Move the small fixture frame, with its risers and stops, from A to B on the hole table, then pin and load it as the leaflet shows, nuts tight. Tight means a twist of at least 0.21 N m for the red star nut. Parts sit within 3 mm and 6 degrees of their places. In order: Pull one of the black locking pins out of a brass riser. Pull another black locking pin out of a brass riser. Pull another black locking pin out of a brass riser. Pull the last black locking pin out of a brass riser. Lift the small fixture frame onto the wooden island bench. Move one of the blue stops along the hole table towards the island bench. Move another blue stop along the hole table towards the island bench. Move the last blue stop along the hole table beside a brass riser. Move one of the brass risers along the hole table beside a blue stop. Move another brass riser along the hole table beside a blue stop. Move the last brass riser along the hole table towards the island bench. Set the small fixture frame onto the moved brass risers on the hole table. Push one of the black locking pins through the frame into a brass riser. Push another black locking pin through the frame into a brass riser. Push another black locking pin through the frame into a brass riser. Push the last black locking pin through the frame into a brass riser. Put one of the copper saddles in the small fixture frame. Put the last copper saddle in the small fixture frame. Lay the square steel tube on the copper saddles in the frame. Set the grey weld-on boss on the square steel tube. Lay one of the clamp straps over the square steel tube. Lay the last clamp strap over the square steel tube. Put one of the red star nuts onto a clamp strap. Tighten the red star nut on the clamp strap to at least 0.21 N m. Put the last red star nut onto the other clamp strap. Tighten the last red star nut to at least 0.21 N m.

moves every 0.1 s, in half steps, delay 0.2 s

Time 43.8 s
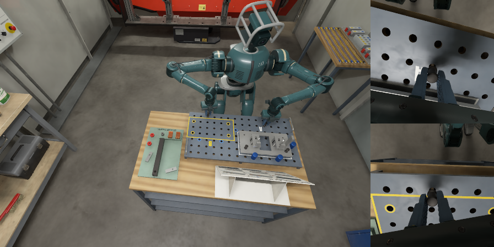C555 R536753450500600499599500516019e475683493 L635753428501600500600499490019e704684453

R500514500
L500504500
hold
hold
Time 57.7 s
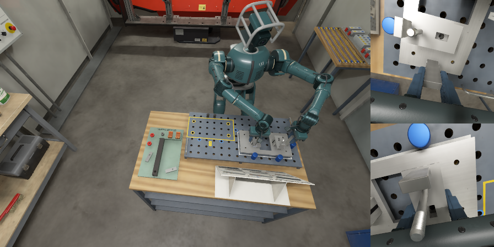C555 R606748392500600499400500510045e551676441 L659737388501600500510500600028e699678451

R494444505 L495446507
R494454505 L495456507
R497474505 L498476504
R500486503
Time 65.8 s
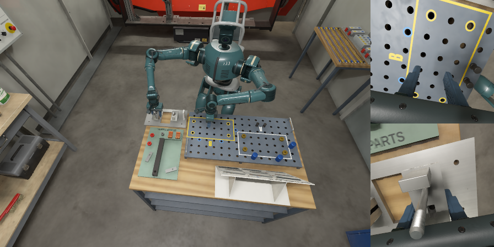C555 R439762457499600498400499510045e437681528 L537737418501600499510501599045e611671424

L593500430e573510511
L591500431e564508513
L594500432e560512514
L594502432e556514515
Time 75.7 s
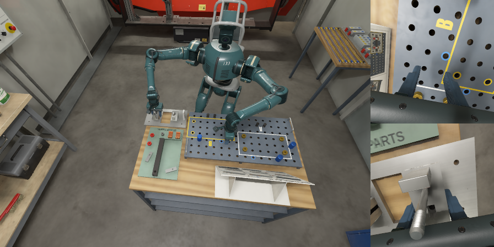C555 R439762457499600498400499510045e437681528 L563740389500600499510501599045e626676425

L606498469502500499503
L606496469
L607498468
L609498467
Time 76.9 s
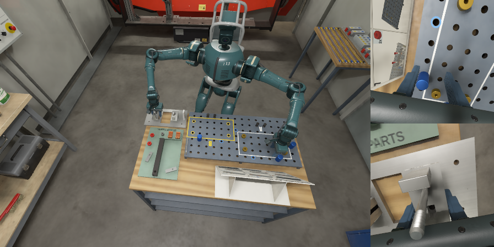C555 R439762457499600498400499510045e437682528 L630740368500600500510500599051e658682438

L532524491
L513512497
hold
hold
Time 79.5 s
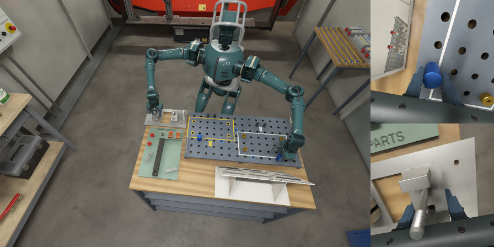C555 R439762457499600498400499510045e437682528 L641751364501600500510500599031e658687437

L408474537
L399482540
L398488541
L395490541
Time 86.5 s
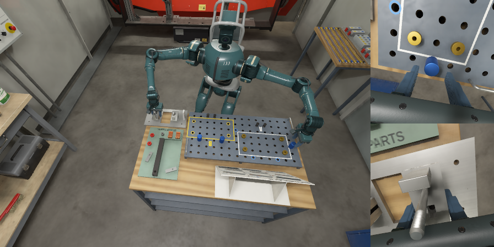C555 R439762457499600499400499510045e437681528 L668744387501600500510500599051e679693461

L500500500
L500508500
L502520499
L502530499
L502534499
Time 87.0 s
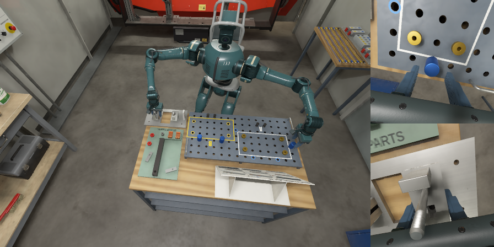C555 R439762457499600499400499510045e437681528 L668745387501600500510500599051e679693462

L501534502
L501530502
L501520502
L500510500
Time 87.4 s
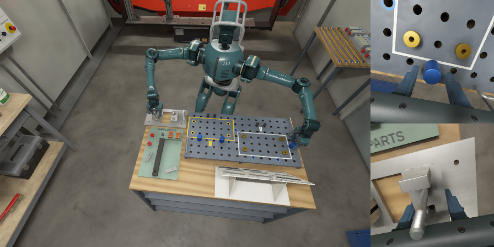C555 R439762457499600499400499510045e437681528 L668752387501600500510500599051e679694461

hold
hold
L500498500498500501460
L500498500498500501460
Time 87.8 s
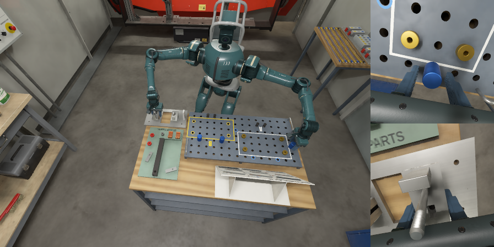C555 R439762457499600499400499510045e437681528 L668754387501600500510500599051e679694461

L501500502500500500460
L501500502500500500460
hold
hold
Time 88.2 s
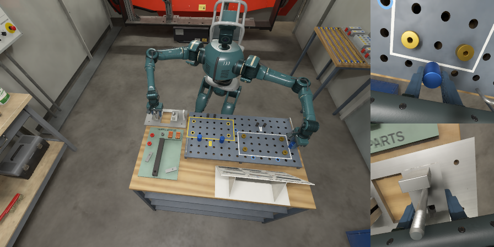C555 R439762457499600499400499510045e437681528 L668754387501600500510500599032e679694462

L502490499
L500470500
L484454506
L455450518
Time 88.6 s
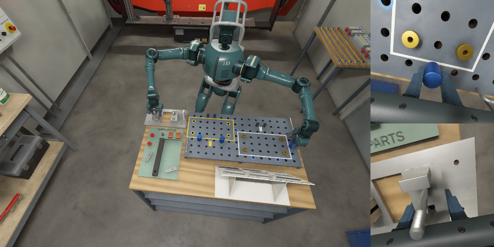C555 R439762457499600499400499510045e437681528 L668752387501600500510500599031e679694462

L426456527
L410468536
L401480541
L396488542
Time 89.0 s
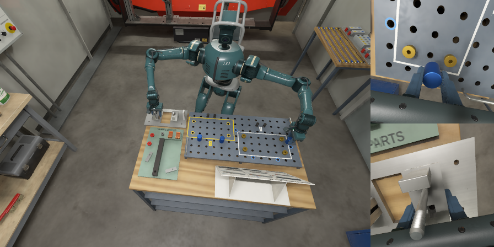C555 R439762457499600499400499510045e437681528 L658743391501600499510501599031e680694463

L395492541
L396494542
L396496542
L396496542501500502500
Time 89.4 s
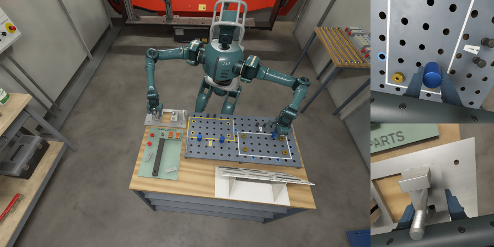C555 R439762457499600499400499510045e437681528 L636740400501600499510501599031e679693462

L395498541
L395498541e466480455
L395500541e460474450
L396502542e453472446
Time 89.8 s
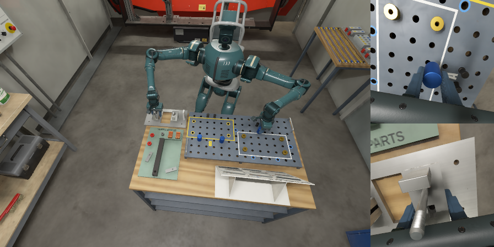C555 R439762457499600499400499510045e437681528 L614740408501600499510501599031e675691455

L401506541e447476445
L405512537e443478446
L423520530
L452526521
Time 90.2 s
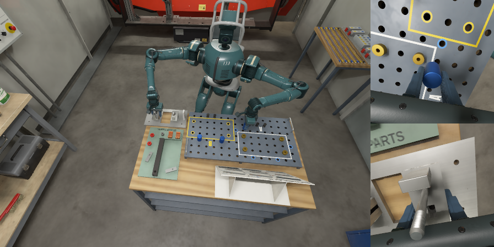C555 R439762457499600499400499510045e437681528 L593741417501600499510501599031e665686444

L478530508
L494530502
L500524500
hold
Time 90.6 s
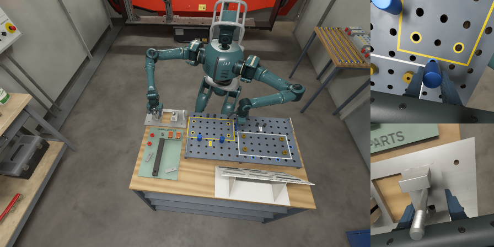C555 R439762457499600499400499510045e437681528 L584747420501600499510501599031e657684437

hold
hold
L501502502
L501504502
L501504502
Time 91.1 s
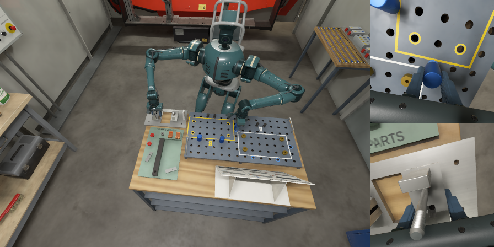C555 R439762457499600499400499510045e437681528 L584749420500600499510501599031e657685437

L500504500
L500504500
L500504500
hold
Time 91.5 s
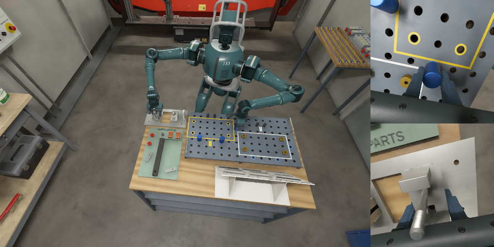C555 R439762457499600499400499510045e437681528 L584750420500600499510501599031e657686436

hold
L503500500
hold
hold
L500506500
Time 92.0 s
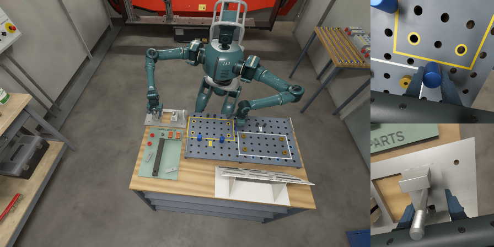C555 R439762457499600499400499510045e437681528 L584750420500600499510501599031e657686436

L500514500
L500518500
L500516500
hold
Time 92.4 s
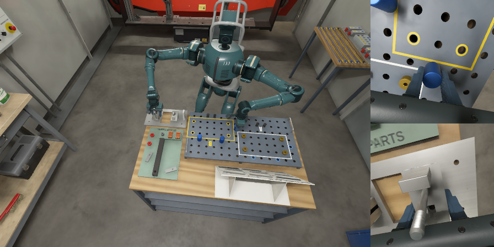C555 R439762457499600499400499510045e437681528 L584752420501600499510501599031e656686436

hold
L501504502500500500511
hold
hold
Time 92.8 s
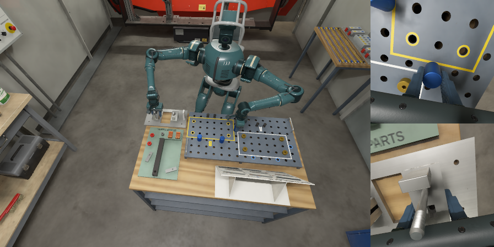C555 R439762457499600499400499510045e437681528 L584754420501600499510501599031e656687436

hold
L500494500
L502472499
L509450495
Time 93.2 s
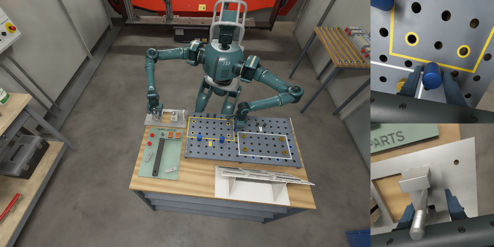C555 R439762457499600499400499510045e437681528 L584754420501600499510501599042e656687436

L533446480
L561454463500500500503
L581474450
L591492443
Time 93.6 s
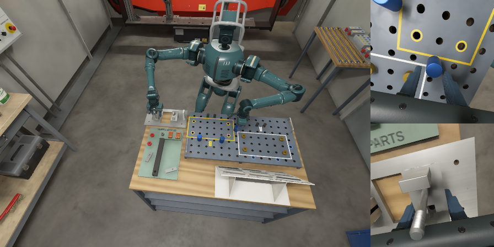C555 R439762457499600499400499510045e437681528 L586746419501600499510501599042e659685438

L596502440
L596502440
L596502440
L596502440
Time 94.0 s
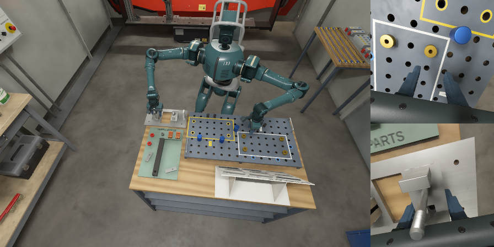C555 R439762457499600499400499510045e437681528 L605743407500600500510500599045e669688447

L596502440
L596504440500500500503
L596506440
L596508440
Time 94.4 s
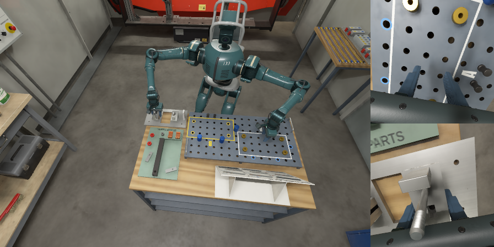C555 R439762457499600499400499510045e437681528 L625743395500600500510500599045e673690452

L596512440
Re502498499 L589518444e487490482
L564526458
L540528473
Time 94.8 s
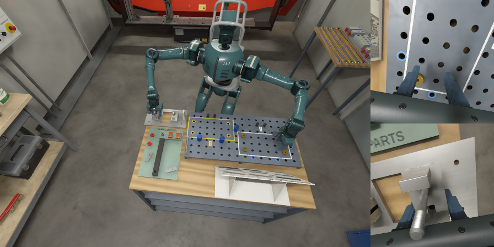C555 R439762457499600499400499510045e437681528 L645745382500600500510500599048e673691452

L518522490
hold
L499500498
hold
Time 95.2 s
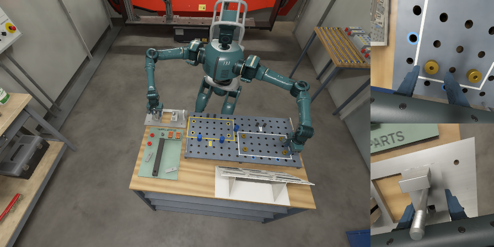C555 R439762457499600499400499510045e437681528 L655750376500600500510500599048e671690449

L500502500
L500518500
L500532500
L500538500
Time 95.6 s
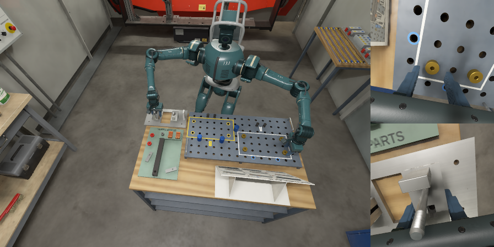C555 R439762457499600499400499510045e437681528 L655750376500600500510500599048e671690449

L500534500
L500520500
L500508500
hold
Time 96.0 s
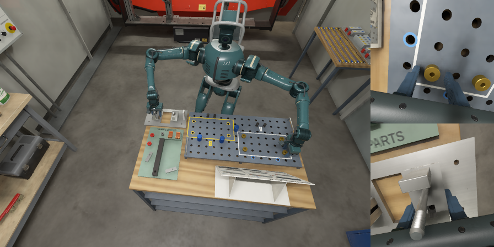C555 R439762457499600499400499510045e437681528 L655757376500600500510500599048e670691449

L502500499500500500460
L502498499500500500460
L500500500500500500460
L500500500500500500462
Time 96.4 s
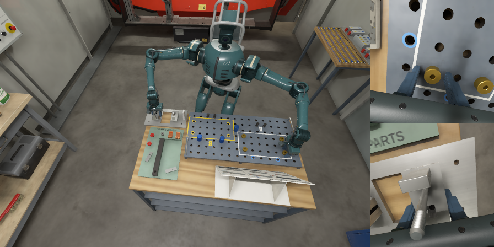C555 R439762457499600499400499510045e437681528 L655758376500600500510500599043e670691448

L500500500
hold
L500496500
L498480501
L491462505
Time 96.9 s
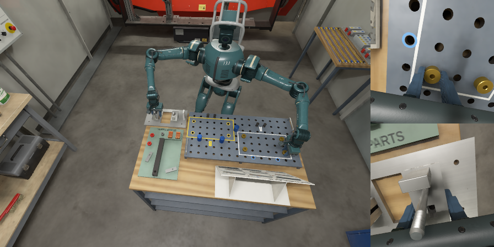C555 R439762457499600499400499510045e437681528 L655758376501600500510500599029e670691448

L461458516
L429462528
L412474536
L404482539
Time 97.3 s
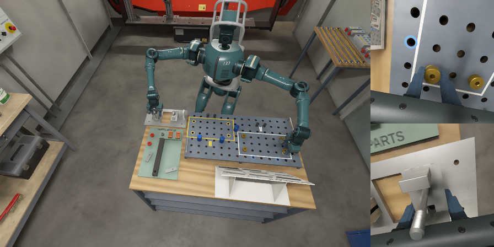C555 R439762457499600499400499510045e437681528 L651752377500600500510500599029e671690449

L398486541
L398490541
L398492541e480488480
L399492540e475484474
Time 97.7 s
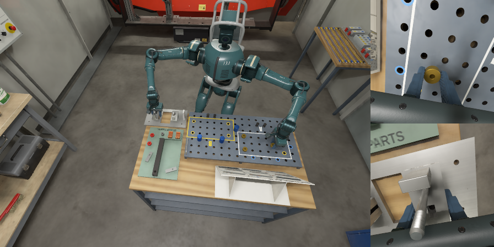C555 R439762457499600499400499510045e437681528 L632748385501600500510500599029e670690449

L399492540e472486471
L398496541e467488468
L399498540e457484463
L402498540
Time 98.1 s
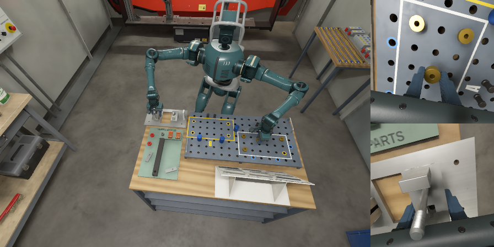C555 R439762457499600499400499510045e437681528 L610746393501600500510500599029e666687444

L399498540
L399500540
L404506539
L415514537
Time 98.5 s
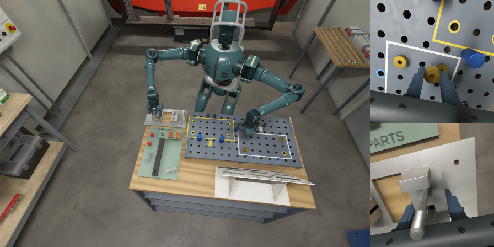C555 R439762457499600499400499510045e437682528 L589746401501600500510500599029e656684436

L439522524e449496475
L468528512
L490528504
L500528503
